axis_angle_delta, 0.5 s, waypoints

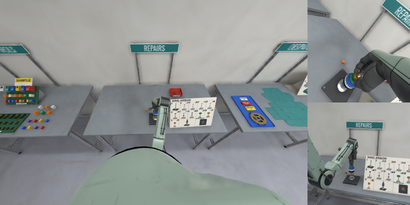R 617 -211 189, 0 1 -100, 100 -6 0, 19, tips 16 36 148, 32 72 150, 9 76 150, -13 50 68. Base. Head -18 51. Camera 103 -23 954, 60 -20 -78, -31 -95 0

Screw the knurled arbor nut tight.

position: 0.0 -0.1 0.1; rotation: -0.02 0.00 -1.00 27.1; gripper: 0.4; thumb: 0.9 2.3 -0.7; index: -0.3 -1.1 -0.4; middle: -0.1 -1.3 -0.5; ring: 0.0 0.1 -0.1
base: 0.0 0.0 0.0
